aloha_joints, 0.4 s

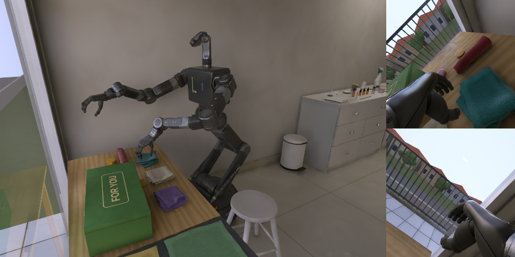R joints 66 17 -41 67 11 -55 38, 756 -172 1033, 50 -2 -87, 86 -4 50, 50, tips 15 14 125, 21 79 125, 4 79 125, -13 79 122, -28 82 110. L joints 64 30 -86 91 35 -55 56, 530 71 780, 0 0 -100, -95 32 0, 46, tips 15 -17 124, 21 -77 125, 4 -78 126, -13 -78 121, -28 -80 109. Torso joints 297. Base. Camera 1001 1274 1419, -53 -77 -35, -82 57 -1
[1.111, 0.531, -1.508, 1.588, 0.603, -0.957, 0.975, 0.48, 0.015, -0.017, 0.124, 0.021, -0.077, 0.125, 0.004, -0.078, 0.126, -0.013, -0.078, 0.121, -0.028, -0.080, 0.109, 1.146, 0.304, -0.718, 1.177, 0.189, -0.962, 0.656, 0.52, 0.015, 0.014, 0.125, 0.021, 0.079, 0.125, 0.004, 0.079, 0.125, -0.013, 0.079, 0.122, -0.028, 0.082, 0.110, 0.297, 0.000, 0.000, 0.000]

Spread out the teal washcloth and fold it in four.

[1.043, 0.471, -1.458, 1.565, 0.449, -1.151, 1.248, 0.47, 0.015, -0.016, 0.124, 0.021, -0.076, 0.125, 0.004, -0.078, 0.126, -0.013, -0.078, 0.121, -0.028, -0.080, 0.109, 1.145, 0.304, -0.718, 1.177, 0.189, -0.962, 0.656, 0.52, 0.015, 0.014, 0.125, 0.021, 0.079, 0.125, 0.004, 0.079, 0.125, -0.013, 0.079, 0.122, -0.027, 0.081, 0.109, 0.297, 0.000, 0.000, 0.000]
